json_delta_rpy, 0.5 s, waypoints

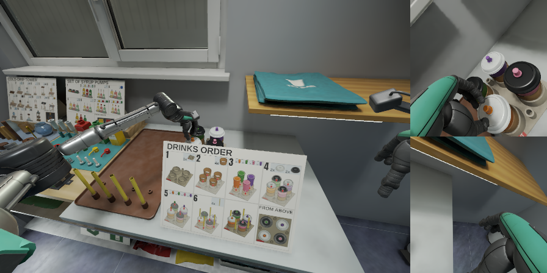R 426 -285 295, 0 0 -100, 89 -46 0, 96, tips 15 -12 123, 21 106 124, 4 106 125, -13 107 122, -28 104 102. L 623 239 167, 3 3 -100, -98 22 -2, 24, tips 15 -28 124, 24 -68 125, 7 -66 125, -10 -41 63, -21 -40 56. Base. Camera 124 24 554, 77 23 -59, 27 -96 -2

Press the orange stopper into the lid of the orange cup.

{"right": {"position": {"x": -0.2, "y": 0.2, "z": -0.1}}, "left": {"position": {"x": -8.2, "y": 8.8, "z": -16.1}, "rotation": {"roll": -1.5, "pitch": 1.7, "yaw": 0.0}, "thumb": {"thumb_x": 0.1, "thumb_y": 0.2, "thumb_z": 0.8}, "index": {"index_x": 0.0, "index_y": 2.2, "index_z": 0.5}, "middle": {"middle_x": 0.0, "middle_y": 0.1, "middle_z": 0.2}, "ring": {"ring_x": 0.0, "ring_y": -0.1, "ring_z": 3.0}, "little": {"little_x": 0.0, "little_y": 0.0, "little_z": 2.0}}}
